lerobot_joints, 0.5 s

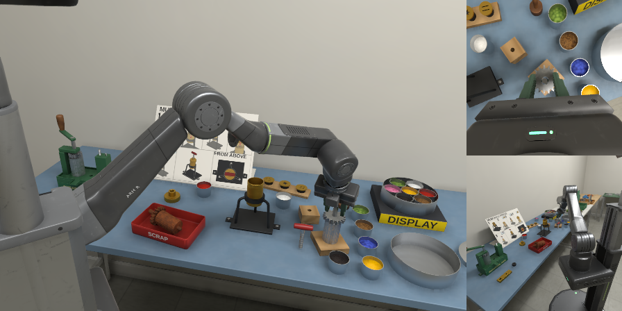R joints 98 61 42 18 57 137, -53 -759 954, 20 -38 -90, -89 -46 0, 35. Torso joints 469. Base. Camera -604 -27 1533, 75 -50 -43, -54 -84 3
{"j1.pos": 98.0, "j2.pos": 60.6, "j3.pos": 42.1, "j4.pos": 17.5, "j5.pos": 57.3, "j6.pos": 137.5, "grip.pos": 31, "t1.pos": 468.8, "forward.pos": 0.0, "left.pos": 0.0, "turn_left.pos": 0.0}

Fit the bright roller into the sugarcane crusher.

{"j1.pos": 98.0, "j2.pos": 60.8, "j3.pos": 42.3, "j4.pos": 17.5, "j5.pos": 56.8, "j6.pos": 137.9, "grip.pos": 0, "t1.pos": 468.8, "forward.pos": -0.1, "left.pos": 0.1, "turn_left.pos": 0.0}
